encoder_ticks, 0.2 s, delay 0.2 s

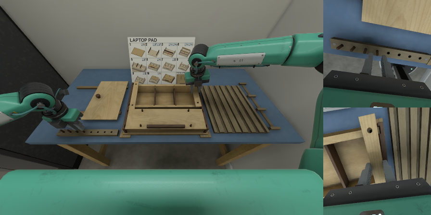R joints 110 36 -114 105 -87 82 67, 582 -190 87, 9 -19 -98, -1 -98 19, 29. L joints 88 88 -92 136 -93 87 48, 367 388 51, 0 0 -100, 0 -100 0, 21. Torso joints 586. Base. Head 0 52. Camera 130 1 505, 62 0 -79, 0 -100 0
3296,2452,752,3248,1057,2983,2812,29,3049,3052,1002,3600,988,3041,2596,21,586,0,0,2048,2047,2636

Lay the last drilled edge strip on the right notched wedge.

3297,2454,752,3247,1057,2983,2809,0,3049,3052,1002,3600,988,3041,2597,21,586,0,0,2048,2047,2636
